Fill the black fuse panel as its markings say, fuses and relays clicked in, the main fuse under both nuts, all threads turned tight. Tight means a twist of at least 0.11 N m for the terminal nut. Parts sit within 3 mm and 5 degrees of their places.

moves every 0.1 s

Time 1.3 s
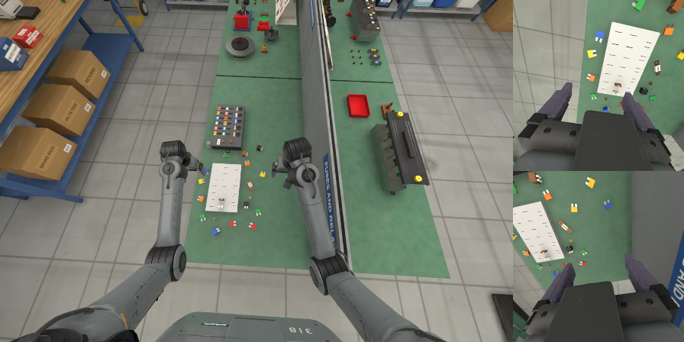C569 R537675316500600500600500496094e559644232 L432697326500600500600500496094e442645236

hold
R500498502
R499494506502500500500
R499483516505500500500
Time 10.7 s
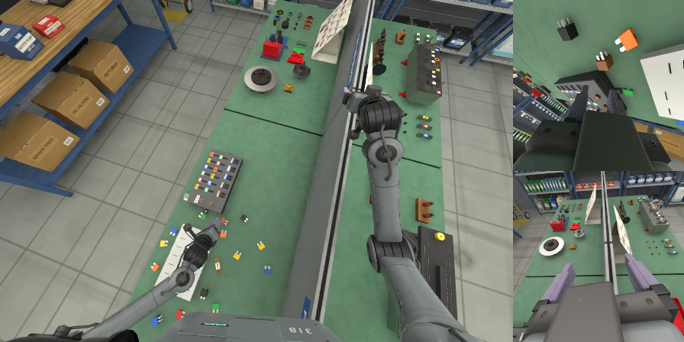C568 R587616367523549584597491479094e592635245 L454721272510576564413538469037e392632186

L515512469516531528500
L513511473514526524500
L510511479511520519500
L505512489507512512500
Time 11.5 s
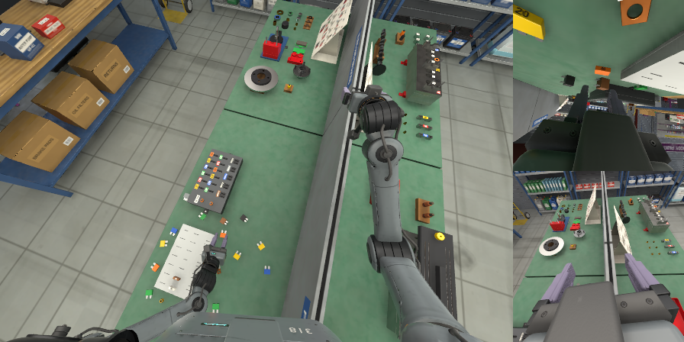C568 R587616367523549584597491479094e592635245 L460730258512564576401500516037e399636185

hold
hold
hold
hold
L500502499
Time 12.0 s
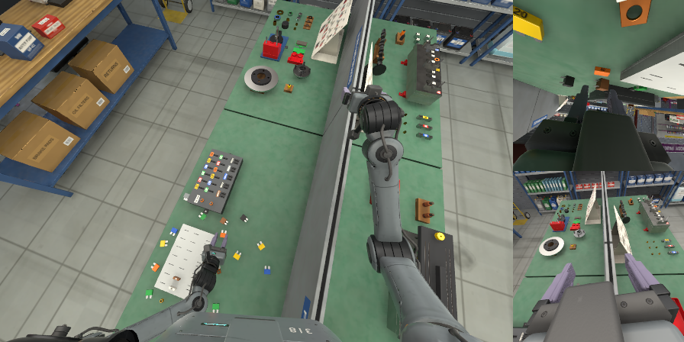C568 R587616367523549584597491479094e592635245 L460730258512564576401500516037e399636185

L500506498500499500500
L500513499
L500518500
L499518500
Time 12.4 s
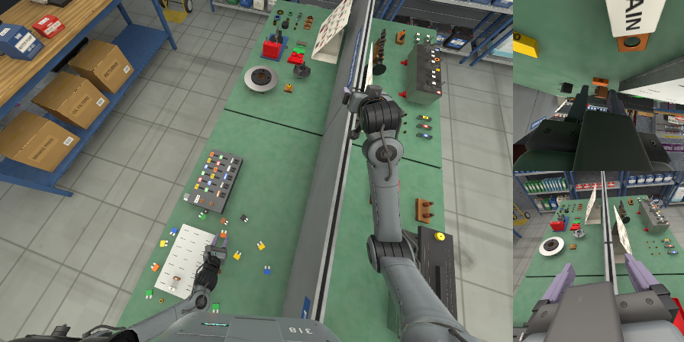C568 R587616367523549584597491479094e592635245 L460736258511564576401500515037e403638186

L500516500
L500511499
L500505500
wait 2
L500503500499500500463
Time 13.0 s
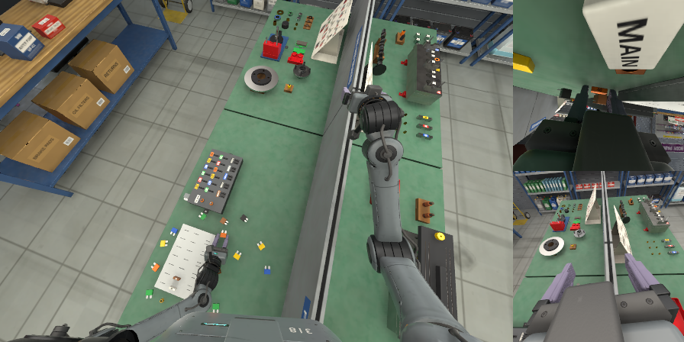C568 R587616367523549584597491479094e592635245 L460740258512564576401500515037e406640186

hold
hold
hold
hold
hold
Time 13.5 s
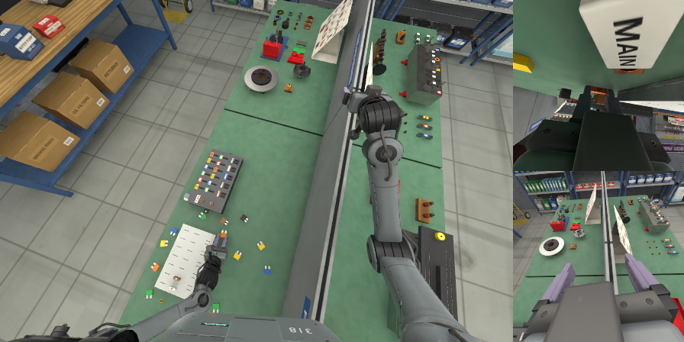C568 R587616367523549584597491479094e592635245 L460740258511564576401500515028e405640186

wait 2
L501501500
L501496500
L500484500
L499467501500499499500
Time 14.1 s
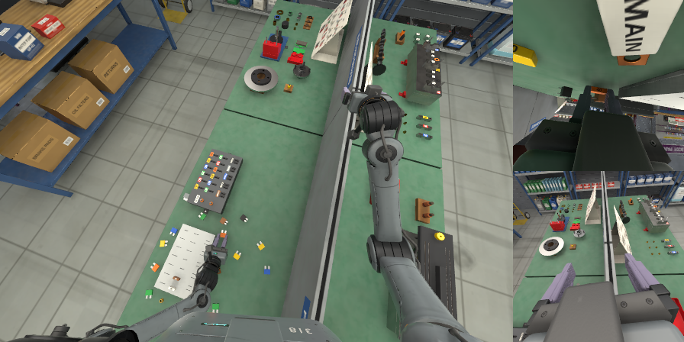C568 R588616367523549584597491479094e592635245 L460737258512565575401500515028e403639186

L499457506499496495500
L499454514498491489500
L497463524496484482500
L497478534494478474500
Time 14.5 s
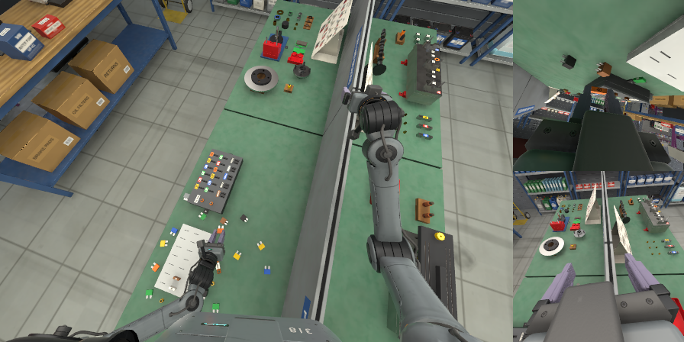C568 R587616367523549584597491479094e592635245 L459719264511566574401517500028e394633184

L497491540493474469500
L496497543491472467500
L496500542491471466500
L496500542491470467500
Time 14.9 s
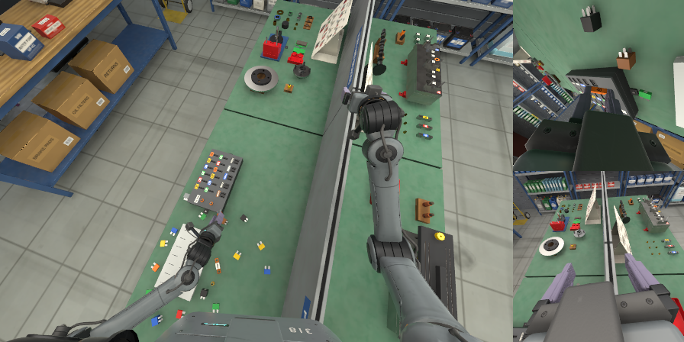C568 R587616367523549584597491479094e592635245 L457716282514568572429557459028e395635188

L496501542490470467500
L496501543490470468500
L495500542490469468500e525515510
L496500541489469468500e530516511
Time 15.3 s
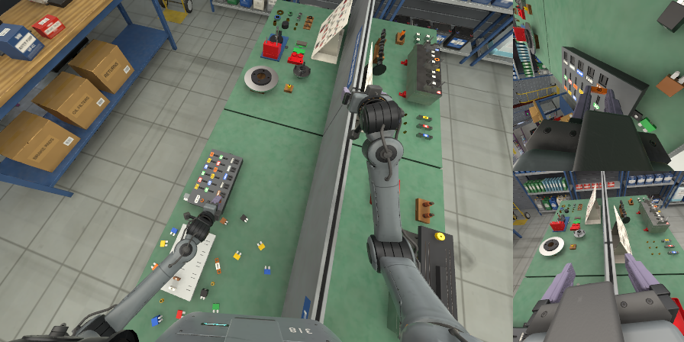C568 R587616367523549584597491479094e592635245 L455717301516571568489570430028e404641193

L496500542489469469500
L496500543489468470500
L496501542489468470500
L496501541489468470500
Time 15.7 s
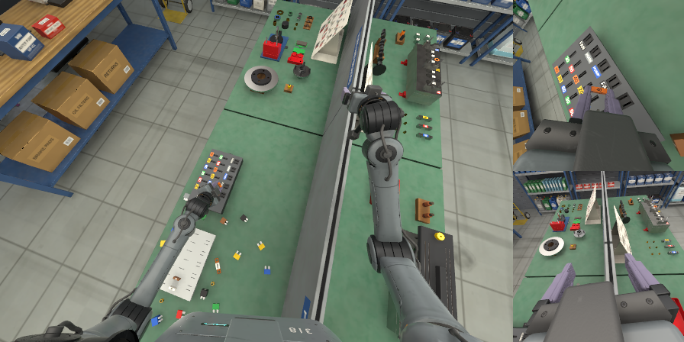C568 R587616367523549584597491479094e592635244 L454717317517574565545553428028e419648202

L496501541489468471500
L496503540489469473500
L497507533491474478500
L498512523493482484500
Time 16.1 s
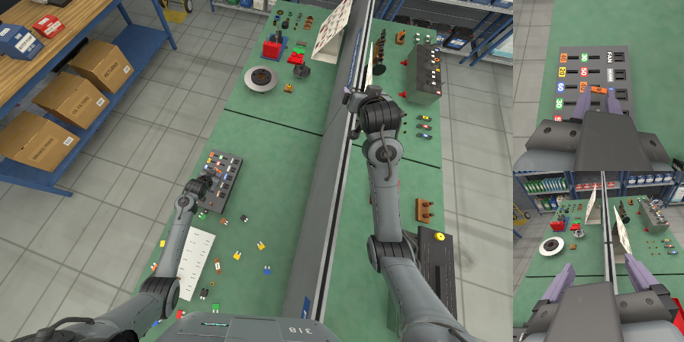C568 R588616367523549584597491479094e592635244 L452719336520576561591509459028e434650217

L498513513496489491500
L499509506499495496500
hold
hold
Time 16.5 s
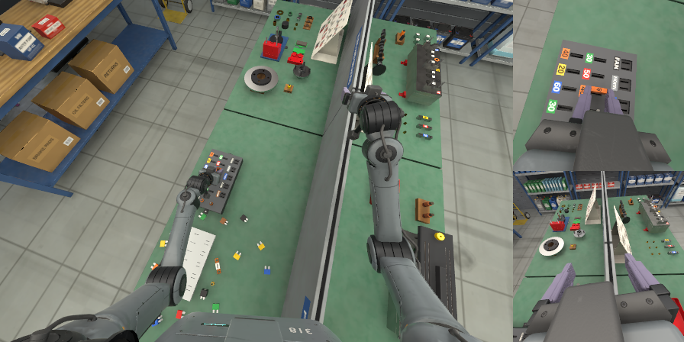C568 R587616367523549584597491479094e592635245 L452723340521577561595499468028e437650222

hold
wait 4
L500501500
hold
hold
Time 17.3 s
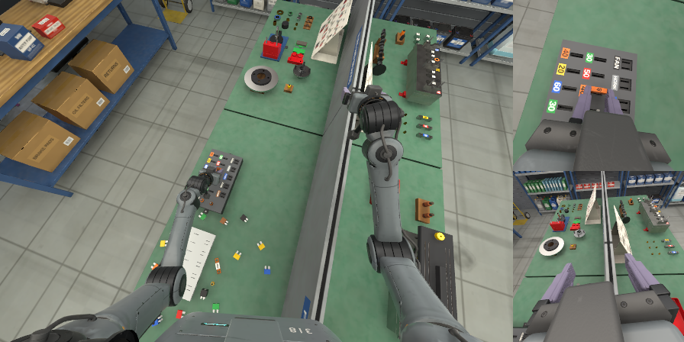C568 R587616367523549584597491479094e592635245 L451723340521577561595500468028e437650222

hold
L499500500
L498501500
L497504499
L497508499
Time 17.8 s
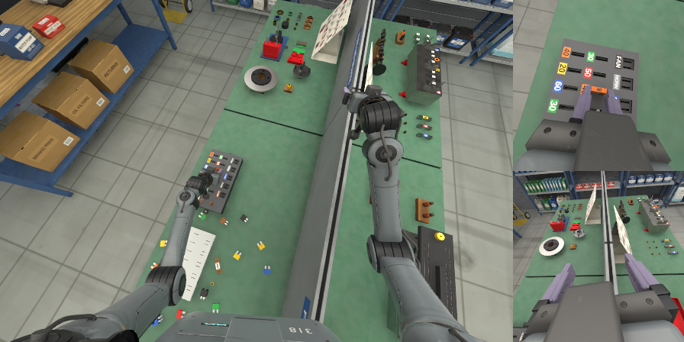C568 R587616367523549584597491479094e592635245 L450724340521577561595500468028e437650222

L499510499
L500510499
L501510497
L501511495499500500500
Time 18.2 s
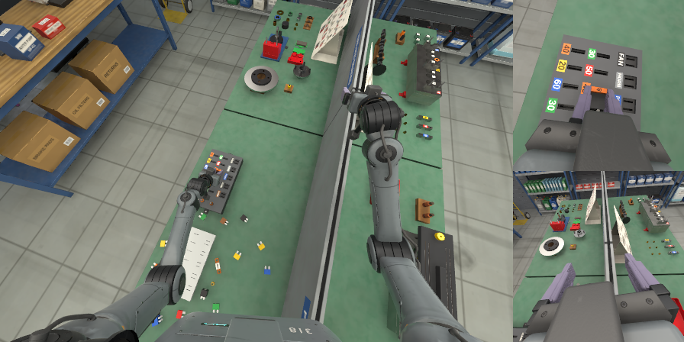C568 R587616367523549584597491479094e592635244 L450727340521576562595500468028e437650223

L501514494
L501516494
L500518493
hold
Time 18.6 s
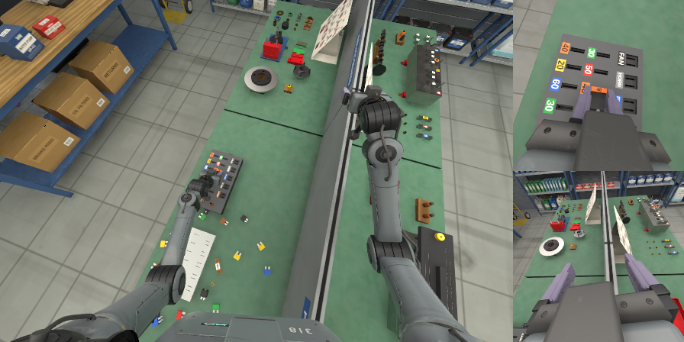C568 R587616367523549584597491479094e592635244 L450728340521575563595500468028e437650223

L500513493
L500511494
L500506496
L500501499
L500500500
hold
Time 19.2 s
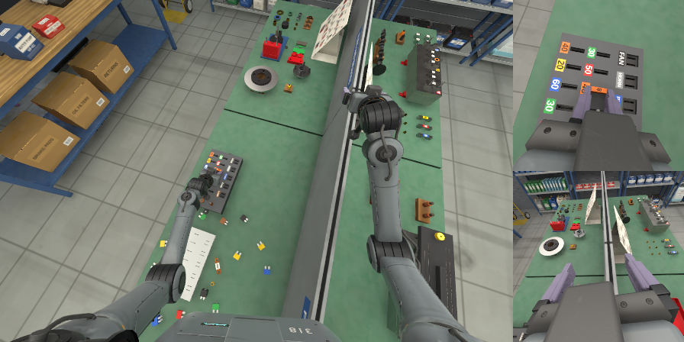C568 R587616367523549584597491479094e592635245 L450728340521577561595500468028e437650224

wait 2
L500499499
L500498499
L500498500
L500499499
L500500498
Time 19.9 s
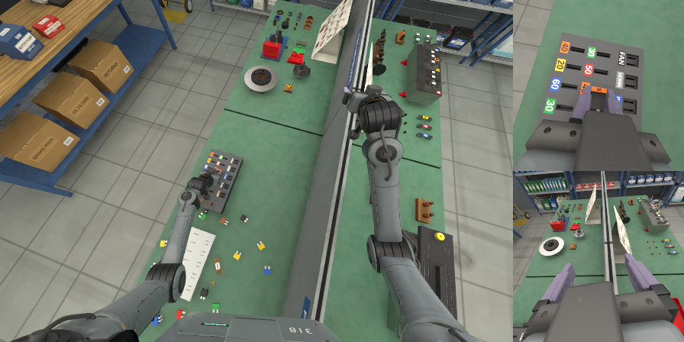C568 R587616367523549584597491479094e592635245 L450728340520577561595500468028e437650224

L500503496
L500506494
L500510493
L500513493
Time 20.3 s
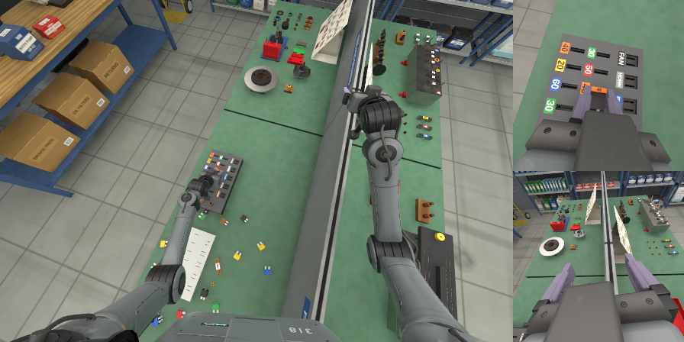C568 R587616367523549584597491479094e592635244 L450728340521575562595500468028e437650223

L500515493
hold
L500514493
L500512494
L500506497
L500501499
